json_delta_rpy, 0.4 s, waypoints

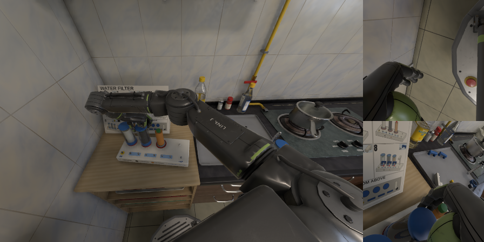R 547 -23 999, 1 -2 -100, 6 -100 2, 49, tips 15 12 125, 24 76 125, 6 77 126, -10 42 56, -22 41 51. L 28 257 487, -76 -24 -61, -39 -59 71, 96, tips 15 12 123, 21 -106 124, 4 -106 125, -13 -107 122, -28 -104 102. Base. Head -25 45. Camera 98 -32 1446, 64 -30 -71, -42 -91 0

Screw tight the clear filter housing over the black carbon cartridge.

{"right": {"position": {"x": -0.5, "y": 0.8, "z": 2.3}, "rotation": {"roll": 0.2, "pitch": 0.6, "yaw": 27.1}, "grip": 0.61, "thumb": {"thumb_x": 0.1, "thumb_y": -5.3, "thumb_z": 0.0}, "index": {"index_x": 0.0, "index_y": 6.1, "index_z": 0.0}, "middle": {"middle_x": 0.0, "middle_y": 5.4, "middle_z": 0.3}, "ring": {"ring_x": -0.1, "ring_y": 0.1, "ring_z": -0.1}, "little": {"little_x": 0.4, "little_y": 0.0, "little_z": -0.2}}, "left": {"rotation": {"roll": 0.1, "pitch": 0.0, "yaw": 0.0}}, "head": {"pan": 0.1, "tilt": 0.0}}
